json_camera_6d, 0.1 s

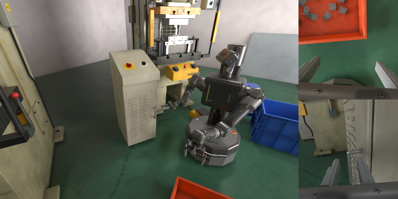R 136 80 1460, -96 20 -19, -27 -48 84, 33. L 305 404 998, 0 87 49, -82 -28 50, 110. Camera 1261, 0 -87 -49
{"right": {"position": [0.136, 0.080, 1.460], "rotation": [-0.080, -0.856, -0.511, -0.265, -0.476, 0.839], "gripper": 0.033}, "left": {"position": [0.305, 0.404, 0.998], "rotation": [-0.572, 0.400, -0.716, -0.820, -0.278, 0.500], "gripper": 0.110}}

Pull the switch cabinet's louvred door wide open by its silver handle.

{"right": {"position": [0.136, 0.097, 1.469], "rotation": [-0.080, -0.856, -0.511, -0.265, -0.475, 0.839], "gripper": 0.033}, "left": {"position": [0.305, 0.422, 1.008], "rotation": [-0.572, 0.400, -0.717, -0.820, -0.279, 0.499], "gripper": 0.110}}
